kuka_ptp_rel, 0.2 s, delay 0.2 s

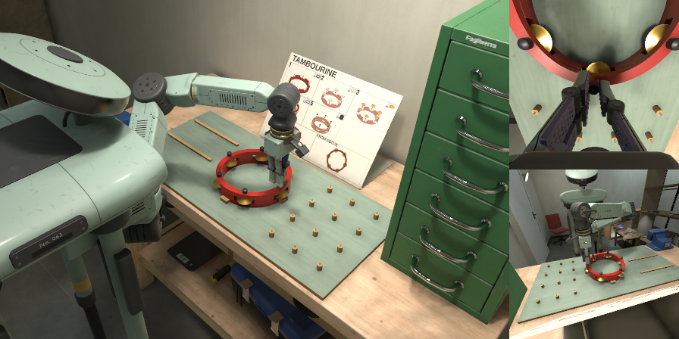R joints -50 112 74 113 63 95 22, 632 -87 97, 0 0 -100, 100 1 0, 12. Torso joints 591. Base. Camera -160 -754 929, 57 55 -62, 70 -71 1

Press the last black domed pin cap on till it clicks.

GRIP(0.1)
